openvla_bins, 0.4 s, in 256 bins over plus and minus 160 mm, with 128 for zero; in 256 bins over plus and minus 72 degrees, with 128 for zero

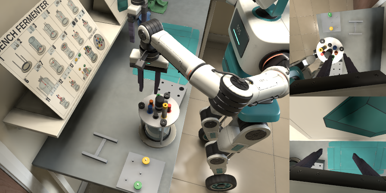R -33 -330 1226, -1 64 77, 41 -70 58, 128. L 15 -30 914, -1 65 76, -97 -18 14, 46. Base. Camera 973, 0 -63 -77

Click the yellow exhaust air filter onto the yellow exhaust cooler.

128 128 128 128 128 128 255 111 196 120 129 108 104 91 128 128 128
